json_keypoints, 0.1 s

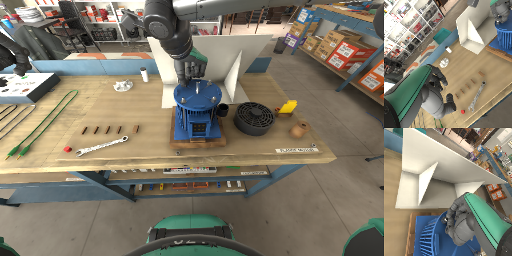R 514 -2 176, -1 2 -100, 87 -49 -2, 0, tips 12 42 104, 20 50 106, 7 45 63, -10 41 57, -22 41 52. L 375 323 277, 0 0 -100, -98 18 0, 11, tips 18 -28 107, 17 -66 107, 6 -43 74, -10 -40 66, -21 -39 60. Base. Head -2 43. Camera 143 -6 413, 63 -2 -78, -3 -100 0
{"right": {"points": [515.1, -4.5, 295.6, 505.0, 2.4, 175.8, 522.5, -7.4, 175.5], "thumb": [12.0, 41.6, 104.3], "index": [19.6, 49.7, 106.4], "middle": [6.7, 44.6, 63.2], "ring": [-9.8, 41.2, 56.8], "little": [-21.6, 40.8, 51.7]}, "left": {"points": [374.8, 323.0, 397.0, 359.3, 326.3, 277.1, 390.0, 320.7, 277.0], "thumb": [17.7, -28.3, 107.0], "index": [17.4, -65.7, 107.4], "middle": [6.1, -43.4, 74.3], "ring": [-9.9, -40.4, 65.9], "little": [-21.1, -38.8, 59.8]}, "base": [0.0, 0.0, 0.000], "head": [-0.034, 0.749]}

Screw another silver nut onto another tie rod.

{"right": {"points": [513.9, 5.0, 297.3, 507.4, 14.5, 177.4, 519.0, -1.7, 177.2], "thumb": [19.2, 54.1, 97.0], "index": [22.6, 37.6, 98.0], "middle": [6.7, 44.8, 62.2], "ring": [-10.6, 41.9, 56.2], "little": [-21.2, 40.6, 51.9]}, "left": {"points": [375.8, 326.8, 395.0, 360.2, 329.6, 275.1, 390.8, 324.0, 275.0], "thumb": [17.6, -28.0, 106.9], "index": [17.3, -65.4, 107.3], "middle": [6.0, -43.5, 74.6], "ring": [-9.9, -40.1, 65.2], "little": [-20.9, -38.7, 59.8]}}
